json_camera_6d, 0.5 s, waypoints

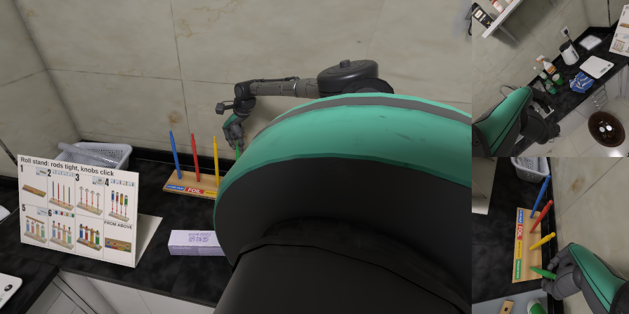R 4 -35 826, 24 89 38, -63 -16 76, 11, tips 15 28 124, 15 65 125, 7 44 71, -10 40 66, -22 40 59. L -480 310 16, 0 79 61, 95 20 -26, 30, tips 15 -24 125, 24 -69 126, 6 -69 126, -10 -41 66, -21 -39 59. Base. Head -63 38. Camera 1507, 0 -78 -62
{"right": {"position": [0.004, -0.035, 0.826], "rotation": [-0.736, 0.423, -0.529, -0.634, -0.155, 0.758], "gripper": 0.011, "thumb": [0.015, 0.028, 0.124], "index": [0.015, 0.065, 0.125], "middle": [0.007, 0.044, 0.071], "ring": [-0.010, 0.040, 0.066], "little": [-0.022, 0.040, 0.059]}, "left": {"position": [-0.480, 0.310, 0.016], "rotation": [0.324, -0.582, 0.746, 0.946, 0.196, -0.258], "gripper": 0.030, "thumb": [0.015, -0.024, 0.125], "index": [0.024, -0.069, 0.126], "middle": [0.006, -0.069, 0.126], "ring": [-0.010, -0.041, 0.066], "little": [-0.021, -0.039, 0.059]}, "base": [0.000, 0.000, 0.000], "head": [-1.101, 0.667]}

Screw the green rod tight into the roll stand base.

{"right": {"position": [0.004, -0.035, 0.825], "rotation": [0.360, 0.582, -0.729, -0.876, 0.479, -0.050], "gripper": 0.011, "thumb": [0.015, 0.028, 0.124], "index": [0.016, 0.065, 0.125], "middle": [0.006, 0.043, 0.074], "ring": [-0.010, 0.040, 0.066], "little": [-0.022, 0.040, 0.059]}, "left": {"position": [-0.480, 0.310, 0.015], "rotation": [0.325, -0.579, 0.748, 0.946, 0.198, -0.258], "gripper": 0.030, "thumb": [0.015, -0.024, 0.125], "index": [0.024, -0.069, 0.126], "middle": [0.006, -0.069, 0.126], "ring": [-0.010, -0.041, 0.067], "little": [-0.022, -0.039, 0.059]}, "base": [0.000, 0.000, -0.001], "head": [-1.100, 0.667]}
